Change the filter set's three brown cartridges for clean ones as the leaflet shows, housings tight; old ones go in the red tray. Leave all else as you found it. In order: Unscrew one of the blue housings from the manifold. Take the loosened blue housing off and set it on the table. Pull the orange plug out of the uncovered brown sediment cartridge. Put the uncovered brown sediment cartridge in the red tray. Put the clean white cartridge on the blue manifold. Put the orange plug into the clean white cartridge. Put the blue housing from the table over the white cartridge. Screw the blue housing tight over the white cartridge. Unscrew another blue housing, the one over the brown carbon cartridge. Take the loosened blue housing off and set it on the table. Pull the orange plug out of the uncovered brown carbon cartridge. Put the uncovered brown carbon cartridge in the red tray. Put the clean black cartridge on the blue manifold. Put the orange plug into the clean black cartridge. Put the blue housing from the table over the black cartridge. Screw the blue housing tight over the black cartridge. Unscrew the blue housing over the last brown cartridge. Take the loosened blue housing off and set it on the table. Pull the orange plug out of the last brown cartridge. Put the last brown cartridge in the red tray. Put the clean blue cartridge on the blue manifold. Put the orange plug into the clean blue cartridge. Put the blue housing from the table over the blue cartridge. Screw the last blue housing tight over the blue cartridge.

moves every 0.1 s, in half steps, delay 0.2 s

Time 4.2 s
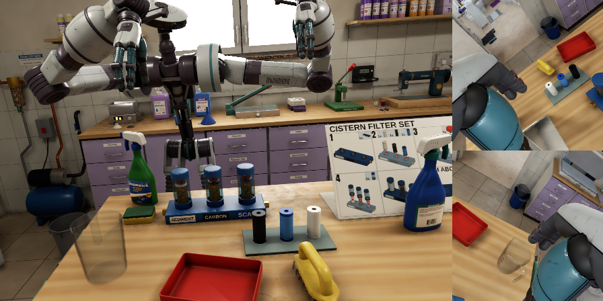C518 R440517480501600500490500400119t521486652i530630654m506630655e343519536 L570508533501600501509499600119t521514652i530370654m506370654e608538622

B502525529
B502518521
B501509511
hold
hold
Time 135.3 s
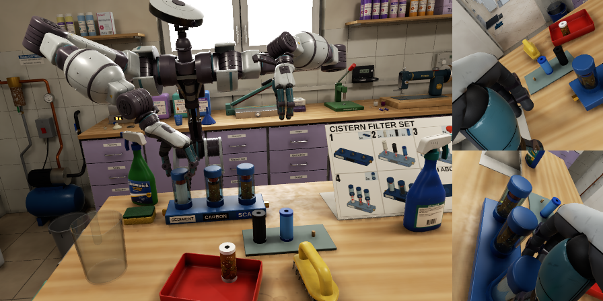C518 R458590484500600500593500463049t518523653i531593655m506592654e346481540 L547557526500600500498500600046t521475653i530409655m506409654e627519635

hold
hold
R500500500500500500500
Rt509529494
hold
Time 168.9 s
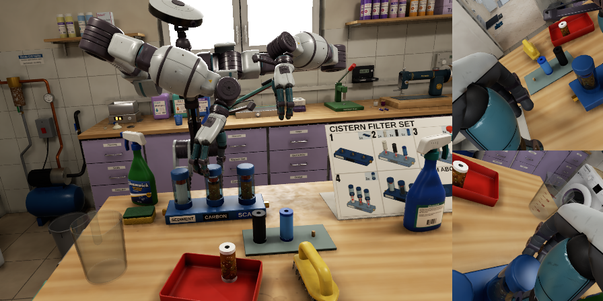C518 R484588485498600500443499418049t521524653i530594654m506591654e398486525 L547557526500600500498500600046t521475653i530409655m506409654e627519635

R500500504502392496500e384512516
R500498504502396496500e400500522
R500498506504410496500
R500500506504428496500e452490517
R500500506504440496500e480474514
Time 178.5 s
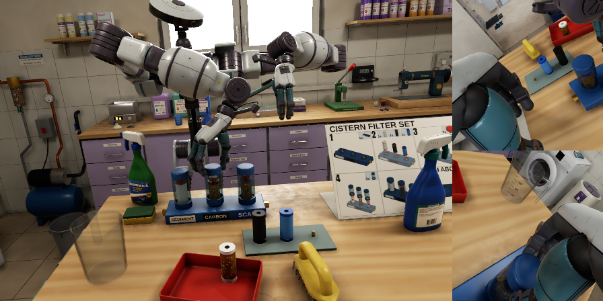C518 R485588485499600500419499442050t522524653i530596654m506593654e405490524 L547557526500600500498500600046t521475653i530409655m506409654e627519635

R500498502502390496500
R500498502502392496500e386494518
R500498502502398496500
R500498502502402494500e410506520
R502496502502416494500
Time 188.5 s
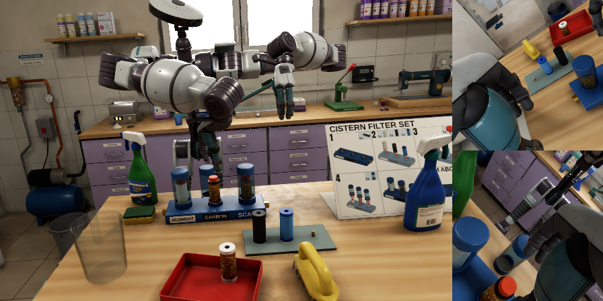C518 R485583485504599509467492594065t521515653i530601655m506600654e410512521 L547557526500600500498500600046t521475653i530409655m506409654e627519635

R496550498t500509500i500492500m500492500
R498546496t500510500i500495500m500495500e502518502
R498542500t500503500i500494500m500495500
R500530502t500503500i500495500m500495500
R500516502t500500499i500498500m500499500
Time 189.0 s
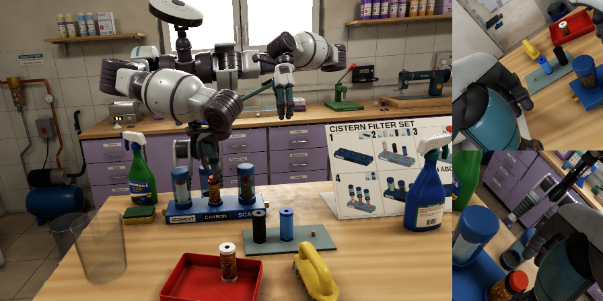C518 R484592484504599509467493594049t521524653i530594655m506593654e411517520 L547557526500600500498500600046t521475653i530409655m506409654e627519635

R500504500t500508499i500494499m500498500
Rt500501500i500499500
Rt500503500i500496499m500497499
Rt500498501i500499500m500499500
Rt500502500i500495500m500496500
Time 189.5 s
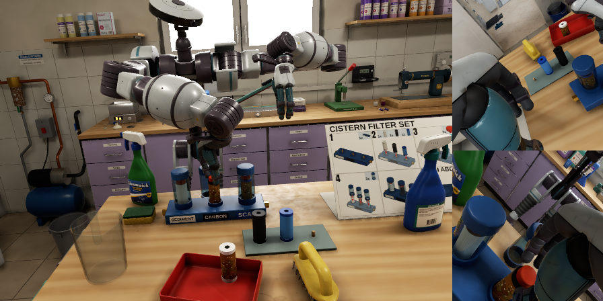C518 R484596484504600509467493594038t522529653i530587654m506589654e411519520 L547557526500600500498500600046t521475653i530409655m506409654e627519635

Rt500503500
Rt500504500i500496500m500495500
Rt500504500i500495500m500495500
Rt500503500m500495500
Rt499500500i500495500m500495500
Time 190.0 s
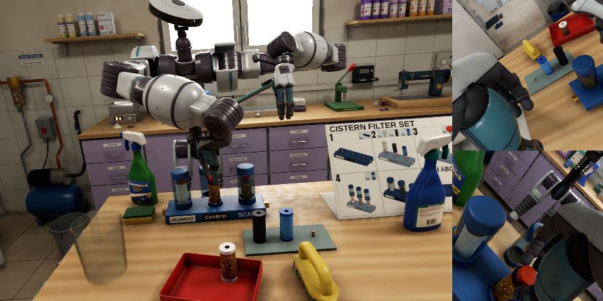C518 R484596484504600509467493594031t522532653i530582654m506584654e411519520 L547557526500600500498500600046t521475653i530409655m506409654e627519635

Rt500499500i500501500m500495500
Rm500495500
Rm500495500
Rt500502500i500499500m499500500
Rt500506499i500496499m500500499
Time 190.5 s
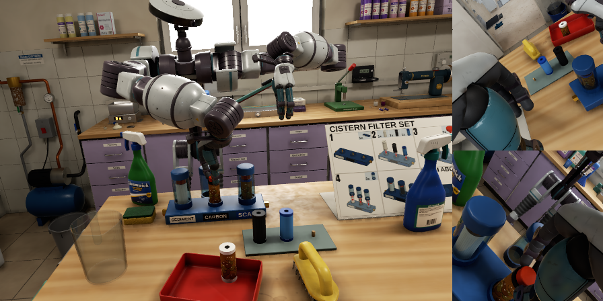C518 R484596484504600509467493594027t521531653i530580655m506576655e411519520 L547557526500600500498500600046t521475653i530409655m506409654e627519635

Rt501510498i500493498m500499499
hold
Rt500505499i500497499
R500498500
R500496500m500497499
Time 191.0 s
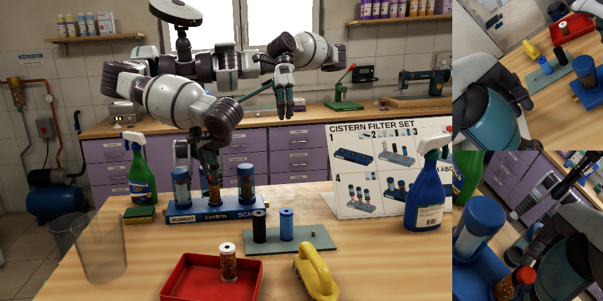C518 R484596484504600509467493594022t522534653i530578654m506577655e411519520 L547557526500600500498500600046t521475653i530409655m506409654e627519635

R500492500m500496499
R500490500500500498500t500506499i499497500
R500492500t500507499i499496500
hold
Rt500507499i500495499m501496499
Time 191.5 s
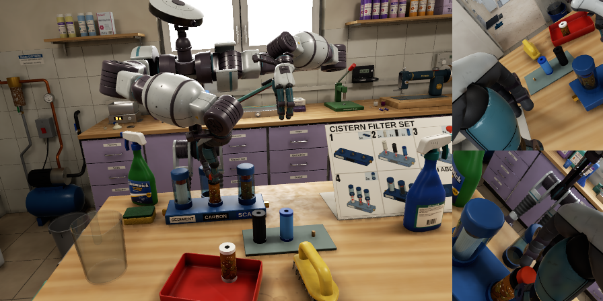C518 R484594484505599509467493594021t521535653i530577654m505576654e410518520 L547557526500600500498500600046t521475653i530409655m506409654e627519635

hold
R500496500
R498476500500502500500
R490454502500506500500e480470500 L496500498
R468432511500524500500e436454499 L478506486
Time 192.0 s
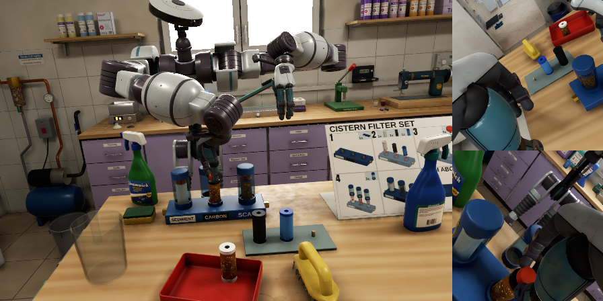C518 R484592484505599509467493594021t521534653i530577655m506575655e409517520 L547557526500600500498500600046t521475653i530409655m506409654e627519635

R442420519500546500500t501509498m500496498e386450502 L455514471
R414420523500562500500e344452511 L429524455
R400422526502572498500t501510498i500494498e320452527 L413526441
R395428532504578498500t501512497i500493498m500495498e311458543 L401532436
R395426534504580498500e311458561 L395534432
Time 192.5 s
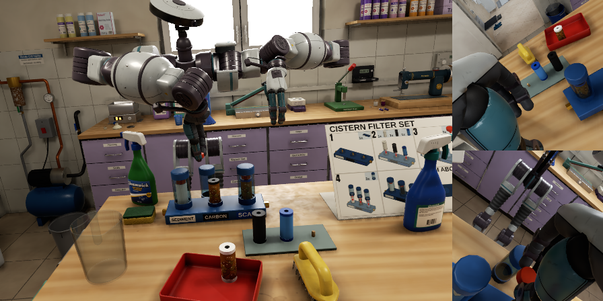C518 R471574489506600505502495600021t521535653i530577655m506575654e389507521 L537560519500600500498500600046t521475653i530409655m506409654e625514624

R397426536502582498500e315458579 L395536430
R397426536502582498500e324460595 L395534430
R401430536502578496500e340464605 L395534430
R405438532502574496500e358470610 L397536432
R418444527502564498500e384476604 L407538438
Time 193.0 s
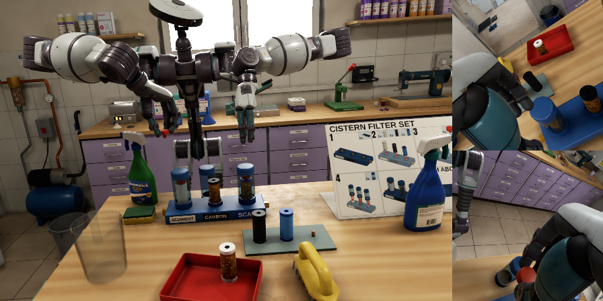C518 R444555497509600499568495573020t521535653i530576655m506575654e341494539 L509570501500600501498499600046t521475653i530409655m506409654e612502587

R432452523502554498500e408482594 L419540445
R448466519502542498500e431490575 L439548457
R460470515502532498500e451492559 L455548467
R478484508502518500500 L474546478
L488540488
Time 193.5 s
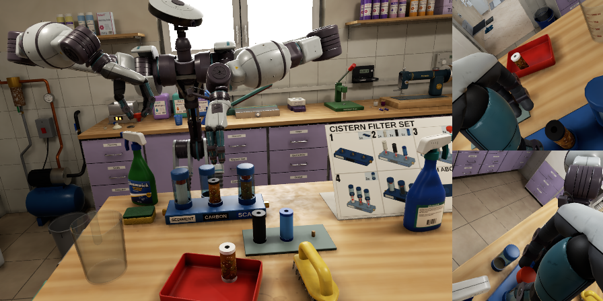C518 R426543504509599495595493531020t521535653i530576655m506575654e313487564 L487581487500600501498499600046t521475653i530409655m506409654e593501559

R502500500500502500500t500509498i499495498m501496498 L498526494
R502500500t500507499i499496499
hold
Rt500508498m500497499
hold
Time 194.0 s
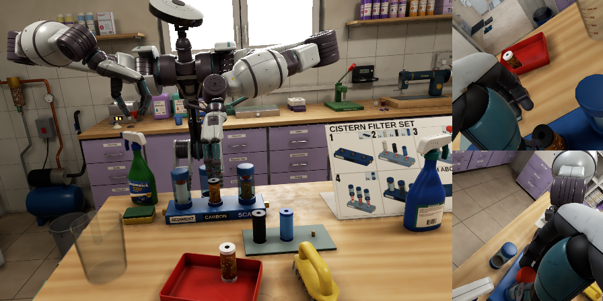C518 R424541504509600495597493525021t521534653i530576654m506575654e310487569 L484588484500600500498500600046t521475653i530409655m506409654e589506554

hold
L500524504
L500546508
L500558508
L498554502e494524492
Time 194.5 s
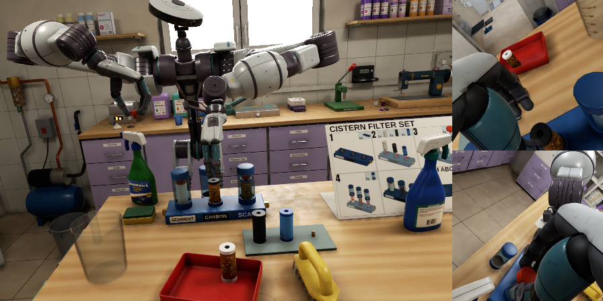C518 R424541504509599495597493525021t521535653i530577655m506575654e310487569 L484593485500600500498500600046t521475653i530409655m506409654e589508554

L498548500e494518492
L500534500
L502522502
hold
hold
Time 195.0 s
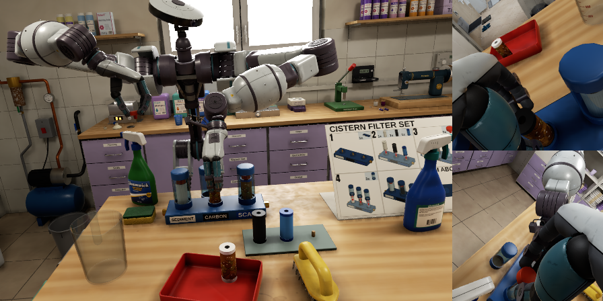C518 R424542504509600495597493525021t521535653i530577655m506575654e310487569 L484603486500600500498500600046t521475653i530409655m506409654e588513552

hold
Lt500499500i500502500m500501500
Lt500496500i500506500m500504500
Lm500504500
Lt500496500i500506500m500504500
Lt500497500i500506499m500504500
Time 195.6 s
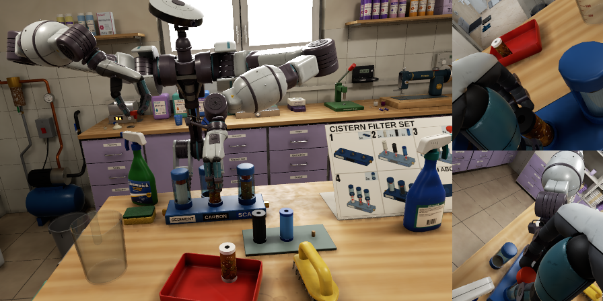C518 R424541504509599495597493525021t521535653i530577655m506575654e310487569 L484603486500600500498500600040t521473653i530413655m506411654e588514553

Lt500497500i500506499m500504500
Lt500497500i500501500m500504500
Lt500501500m500504500
Lm500504500
Lm500504500
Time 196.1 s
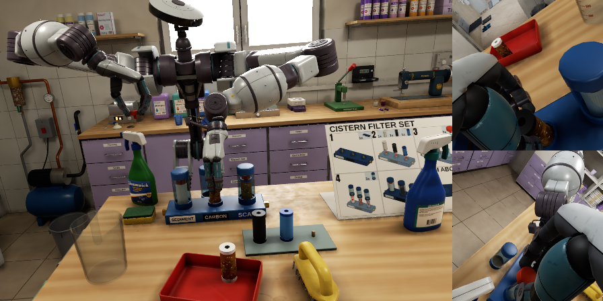C518 R424541504509599495597493525021t521535653i530577655m506575654e310487569 L484603486500600500498500600032t521470653i530417655m506417654e588514553

Lm500504500
Lm500505500
L500500500t501496499i500503499m500500499
Lt501490499i500507499m500501499
L500496500i500506499
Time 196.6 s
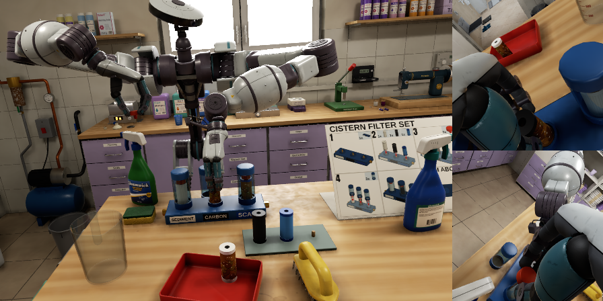C518 R424541504509599495597493525021t521535653i530577655m506575654e310487569 L484603486500600500498500600031t521471653i530417655m506422655e588514553

L500478500t501491498i499506498m500503499
L500456498t501490498i499508498m500504499
L500428492t501489498i499509498e500460506
L498412482t501488498i500509498e496450504
L493408448t501486497i500510497m500504498e486452494
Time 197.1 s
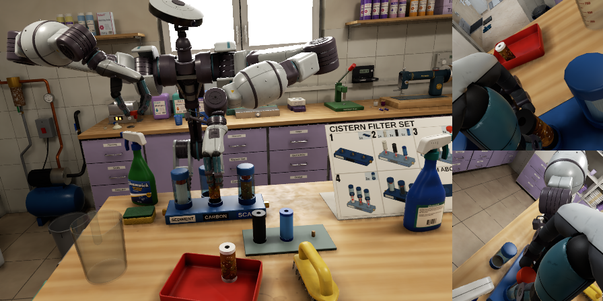C518 R424541504509599495597493525021t521535653i530577655m506575654e310487569 L484595485500600500498500600028t521469653i530418655m506422654e589509554

L490426412502500500500t501484496i500511497e468464477
L490452382t501483496i499512497m500505498e453478463
L488478370e445494455
L488494366e437502451
L490500366498498500500e431508449
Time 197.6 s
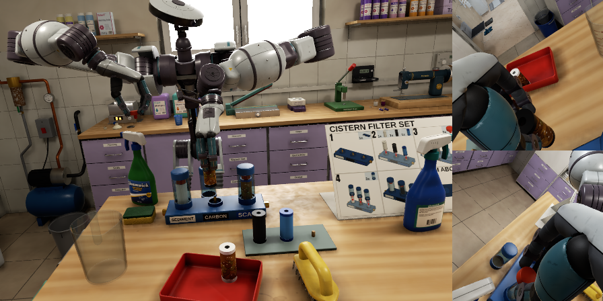C518 R424541504509600495597493525021t521535653i530577655m506575654e310487569 L482579465500600501498499600027t521468653i530419655m506423654e583501550

L490498366e429514451
L490502368e425520451
L490508370e419526451
L490520374e413532453
L490538390e417540459
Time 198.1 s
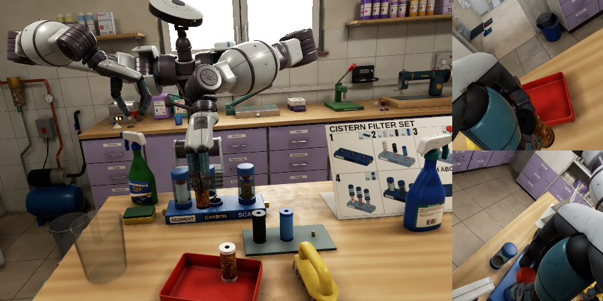C518 R424541504508600495597493525021t521535653i530577655m506575654e310487569 L479578430500600502497498600027t521468653i530419655m506423654e564504536

L493554414496498500500e427546467
L497568446e450548479
L499566468e470542489
L502560488e486534494
L502550498e496526498
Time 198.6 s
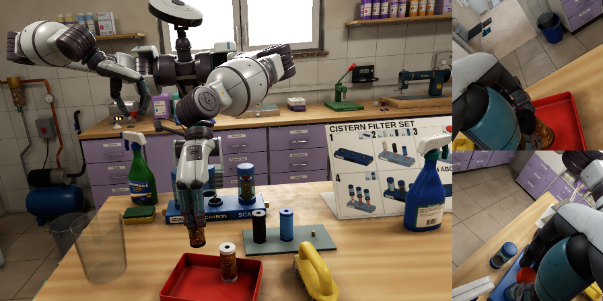C518 R424541504509600495597493525021t521535653i530577655m506575654e310487569 L476590407500600502497498600027t521468653i530419655m506423654e543514527

L500526500
hold
hold
hold
L500522496
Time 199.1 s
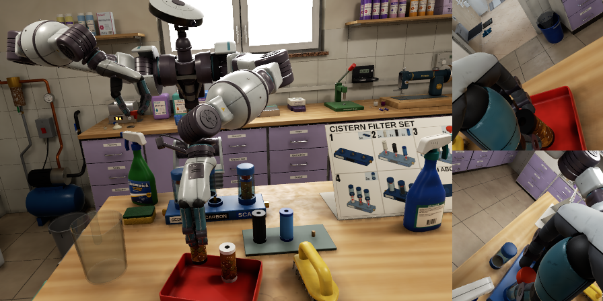C518 R424541504509599495597493525021t521535653i530577655m506575654e310487569 L476598406500600500497500600027t521468653i530419655m506423654e541520526

L500542492
L500554494
L500548496498500500500t500483496i500512496m501504499
L502538500
L502528502e496510500
hold
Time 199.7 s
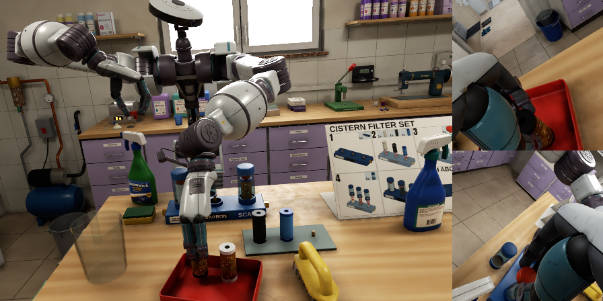C518 R424542504509600495597493525021t521535653i530577655m506575654e310487569 L476608405500600500497500600027t521468653i530419655m506422654e538526525

L500504500
hold
hold
Lt502487497i499509498m500504499
Lt501496499i500503499m500501499
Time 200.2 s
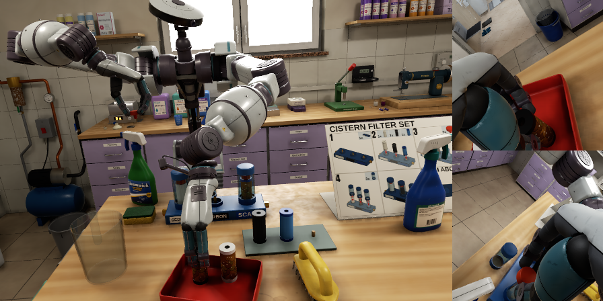C518 R424541504509599495597493525021t521535653i530577655m506575654e310487569 L477611405500600500497500600027t520468653i530419654m506422654e538527525

Lt500501500i500499500m500499500
hold
Lt500501500m500499500
L500496500t500501500i500499500m500499500
L500480500t500503500i500497500m500497500
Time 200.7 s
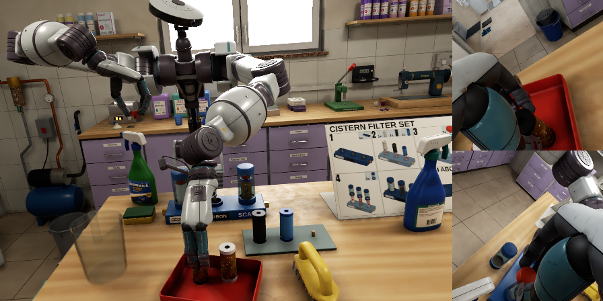C518 R424541504509599495597493525021t521535653i530577655m506575654e310487569 L477612405500600500497500600031t520470653i530417655m506421654e538527525

L502458502t500506500i500493500m500491500
L514440514t501507500i500493500m500489500
L531434529t501504500m500492500e556454517
L559446553t501500500e589452532
L581466575i499499500e613462548
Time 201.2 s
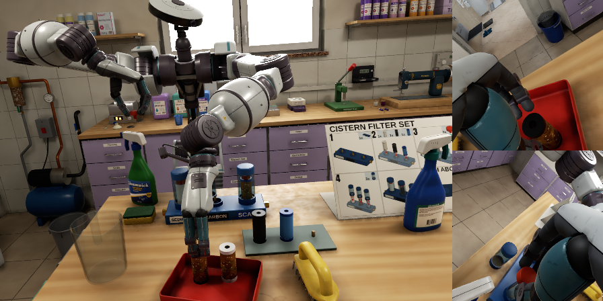C518 R424541504509599495597493525021t521535653i530577655m506575654e310487569 L478602407500600500497500600045t520476653i530410655m506411654e541523526

L594486586e621474558
L591494584e611482562
L583498579e597488560
L573494569e583488559
L561502561504502500500
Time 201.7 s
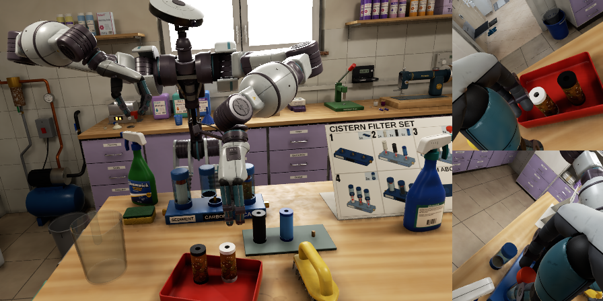C518 R424541504509599495597493525021t521535653i530577655m506575654e310487569 L502595428500600498497502600046t521475653i530409655m506409654e574513542

L553498549
L541498537
L533500529
L516500516
hold
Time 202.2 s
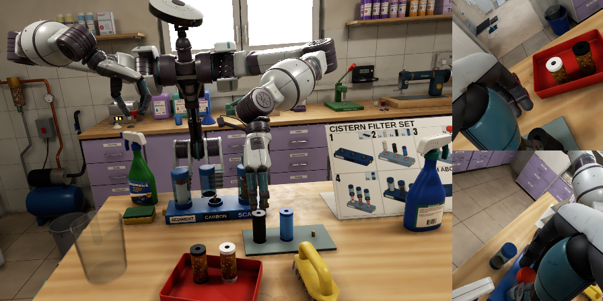C518 R424541504509599495597493525021t521535653i530577655m506575654e310487569 L514595440500600500497500600046t521475653i530409655m506409654e586513551

L498502500
hold
hold
hold
L500520500
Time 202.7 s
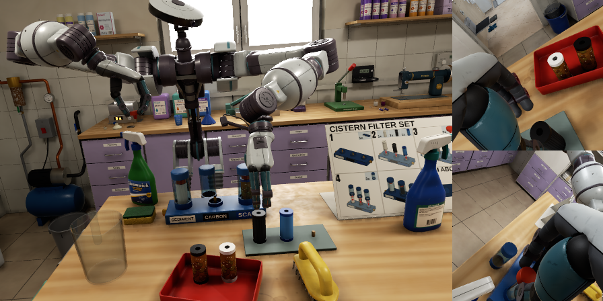C518 R424541504509599495597493525021t521535653i530577655m506575654e310487569 L515595441500600500497500600046t521475653i530409655m506409654e589513553

L500542498e494514494
L500558498e494520494
L502554498e494522494
L502550500e496522494
L500534500e496516496
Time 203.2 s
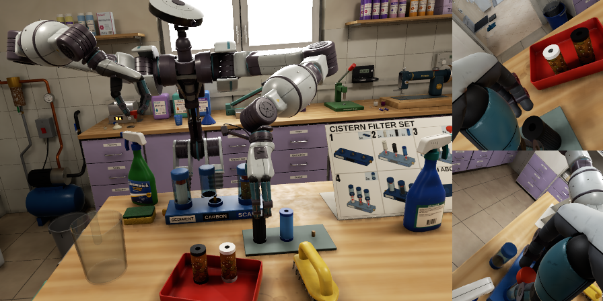C518 R424541504509599495597493525021t521535653i530577655m506575654e310487569 L516605441500600501498499600046t521475653i530409655m506409654e587517552

L500518502
hold
L500502502
hold
Lt501499500i500502500m500502500
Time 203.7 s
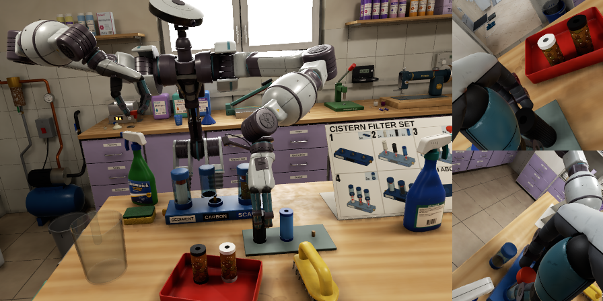C518 R424541504509599495597493525021t521535653i530577655m506575654e310487569 L516610441500600500497500600046t521475653i530409655m506409654e587519552

Lt501495500i500505500m500505500
hold
Li500505500m500505500
Lt500497500i500505500m500505500
Lt500497500i500505500m500505500
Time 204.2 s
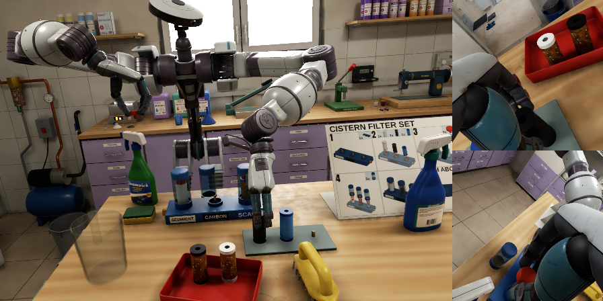C518 R424541504509599495597493525021t521535653i530577655m506575654e310487569 L516610441500600500497500600037t522471653i529414655m506414654e587519552

Lt500497500i500505500m500505500
Lt500501500i501500500m500505500
Lm500505500
Lm500505500
Rt499508498 Lt500499500i500501500m499500500
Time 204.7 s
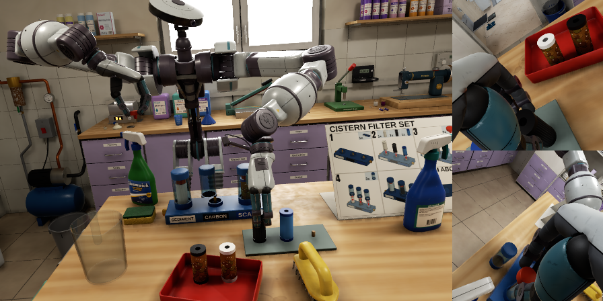C518 R424541504509599495597493525021t521535653i530577655m506575654e310487569 L516610441500600500497500600031t522471653i530417655m506421655e587519552

Lt500493499i499505499m500500499
Lt500489498i499507498m500501498
Lm500503499
L500498500t501489498i500507498m500504499
L500480500t501488498i500509498
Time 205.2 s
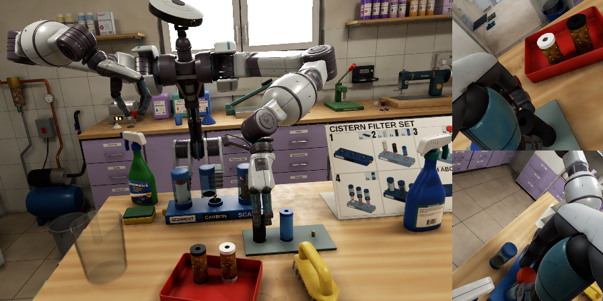C518 R424541504509599495597493525021t520535653i530577655m506575654e310487569 L516610441500600500497500600028t521469653i530418654m506422654e587519552

L496460502
L486442518t501486497i500510498m501505498
L473438538e514466514
L455440563e516462518
L439448581t502484496i499511497m500506498e514470516
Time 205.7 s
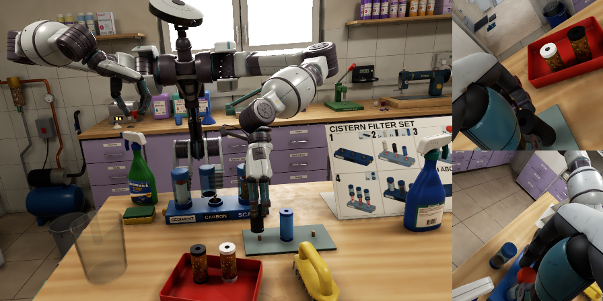C518 R424541504509599495597493525021t520535653i530577655m506575654e310487569 L513600445500600500497500600027t521469653i530419655m506423654e589514554

L432456593t502482496i499512497e510478514
L432470597e508484510
L434470591502502500500e502482504
Rt501507498 L437478587i500513496e496486498
L443484579e492488494
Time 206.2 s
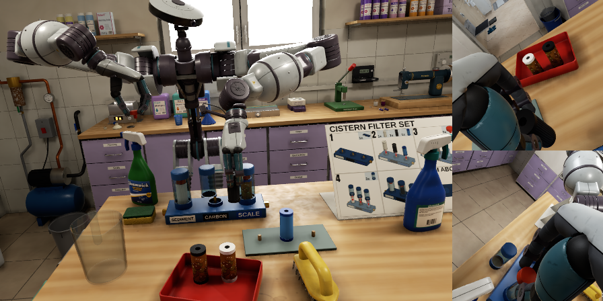C518 R424541504509599495597493525021t520535653i530577655m506575654e310487569 L498589466500600499497501600027t521468653i530418655m506423654e592509557

L449494569e488492490
R500502500 L461516555e486504486
L471524537
L484532520
L496528506
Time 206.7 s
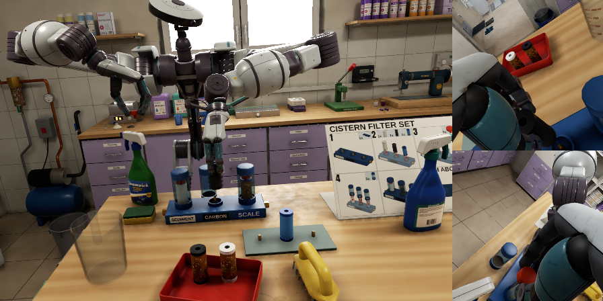C518 R424541504509599495597493525021t520535653i530577655m506575654e310487569 L485588484500600499498501600027t521468653i531419655m506423654e590507556

L500518500
L500506500
hold
hold
L500500500
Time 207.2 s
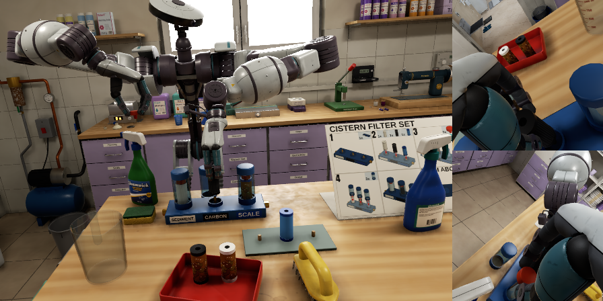C518 R424541504509599495597493525021t520535653i530577655m506575654e310487569 L484593486500600500498500600027t521468653i531419655m506423654e589510554

L500504500
L500510500
L500512500
L500512500
L500512500t503481495
L500512500
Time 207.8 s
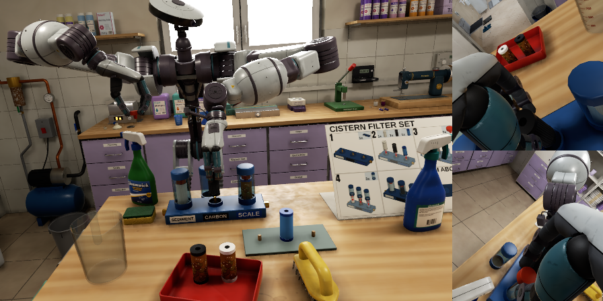C518 R424541504509599495597493525021t520535653i530577655m506575654e310487569 L484595486500600500498500600027t521468653i531419655m506423654e589511554

Rt502508499m500496498 L500512500
L500512500
L500512500e494500496
L500510500
L500510498
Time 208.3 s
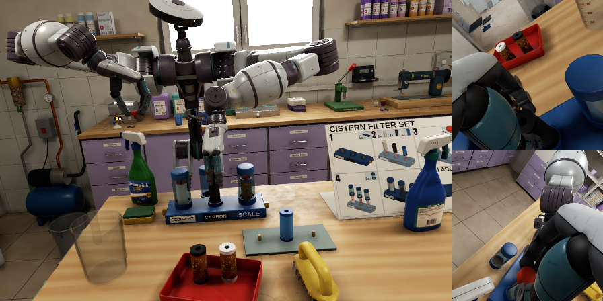C518 R424541504509599495597493525021t521534653i530577655m506575654e310487569 L484598486500600500498500600027t522468653i531419655m506423654e589513554

L500512500
L500512500
L500512500
L502512500
L500512500
